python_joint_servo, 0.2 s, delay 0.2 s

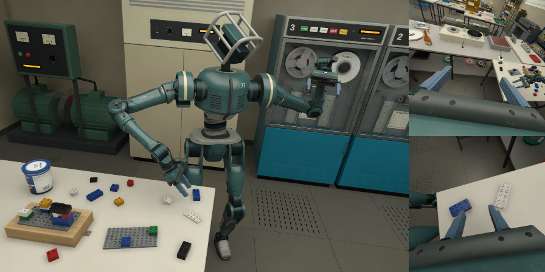R joints 39 73 -69 114 -90 39 -42, 387 -228 74, 21 56 -80, 94 -35 1, 52. L joints 3 68 63 129 -74 90 10, 330 356 513, 80 -42 -43, -45 -89 3, 110. Torso joints 453. Base. Camera 1333 -388 818, -87 20 -44, 19 98 7
right.servo_j([0.682, 1.274, -1.203, 1.990, -1.572, 0.689, -0.733])
right.gripper.move(0.052)
left.servo_j([0.047, 1.193, 1.092, 2.249, -1.291, 1.563, 0.176])
left.gripper.move(0.110)
torso.move(0.453)
base.move(0.000, 0.000, 0.000)

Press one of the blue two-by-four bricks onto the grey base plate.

right.servo_j([0.671, 1.222, -1.222, 2.003, -1.515, 0.786, -0.959])
